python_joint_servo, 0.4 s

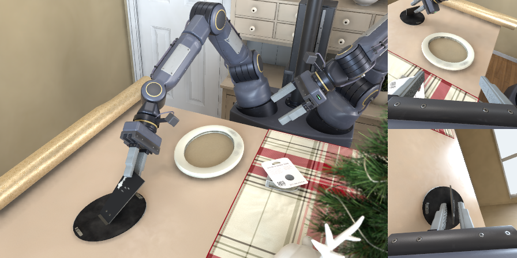R joints -5 42 -22 71 60 18 36, 754 -273 1031, 84 17 -52, 55 -26 80, 22. L joints -30 4 -8 117 32 34 109, 404 3 1095, 31 -70 -64, -91 -41 0, 110. Torso joints 487. Camera 1301 141 1639, -75 -34 -58, -41 91 0
right.servo_j([-0.092, 0.732, -0.379, 1.247, 1.042, 0.321, 0.626])
right.gripper.move(0.022)
left.servo_j([-0.517, 0.077, -0.146, 2.045, 0.565, 0.601, 1.900])
left.gripper.move(0.110)
torso.move(0.487)

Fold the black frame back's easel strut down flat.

right.servo_j([-0.220, 0.645, -0.569, 1.283, 0.920, 0.437, 0.858])
left.servo_j([-0.517, 0.079, -0.146, 2.043, 0.566, 0.601, 1.898])
